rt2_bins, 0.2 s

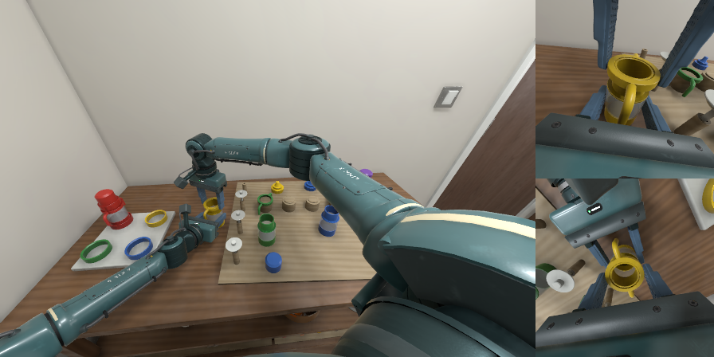R 593 -159 922, 1 1 -100, 84 55 1, 61. L 593 -158 865, 63 -72 -30, -76 -65 -2, 57. Base. Head -35 34. Camera 102 -51 1335, 68 -47 -56, -57 -82 0

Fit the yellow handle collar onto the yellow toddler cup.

0 128 128 124 128 128 128 136 128 128 128 128 128 128 145 128 128 128 128 128
